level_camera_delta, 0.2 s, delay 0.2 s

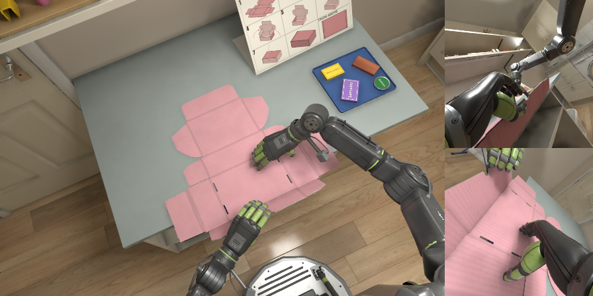R 80 1000 360, -3 100 0, -94 -2 -35, 96, tips 16 -12 123, 21 106 124, 3 107 125, -13 107 122, -28 104 102. L 33 943 170, 50 57 65, -35 82 -44, 23, tips 17 -32 122, 21 -67 124, 4 -73 124, -12 -76 122, -27 -78 109. Base. Camera 1867, -8 92 38, 100 9 0

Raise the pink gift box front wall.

R502514499499500497500t500504501i500501500m501501501 L482486533494499504508t498504502i500499501m500500501r500508500l500508500 B500500500
